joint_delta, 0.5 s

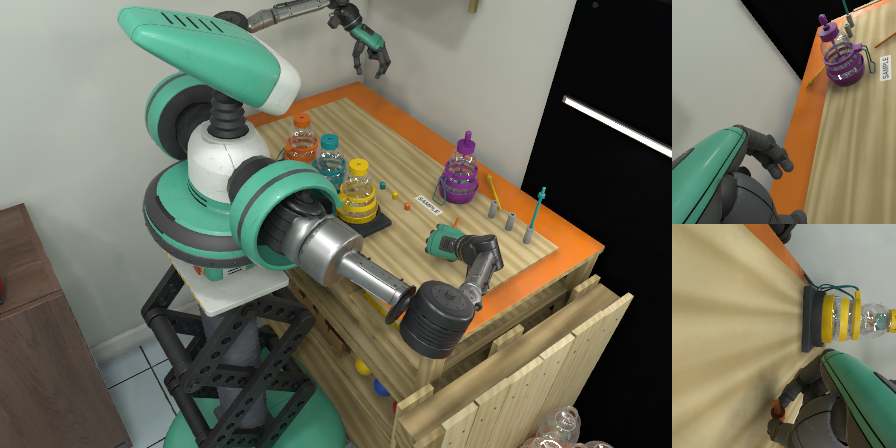R joints 67 75 -84 103 138 -46 -143, 464 -212 893, 60 38 -70, -53 85 0, 3, tips 15 35 124, 16 62 125, 7 44 66, -10 41 59, -21 41 53. L joints 112 47 -106 53 129 -69 -49, 630 327 1095, 0 0 -100, -64 77 0, 40, tips 15 -19 124, 23 -74 125, 6 -74 125, -10 -40 66, -21 -39 59. Torso joints 281. Base. Camera -330 -858 1848, 44 61 -66, 82 -57 2

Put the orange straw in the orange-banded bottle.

R581500515540400444728497t501506498i501494498m500500500r500500500l500500500 L499499500498500500499501t500500500i500499500m500500500r499500500l500499500 B500500500
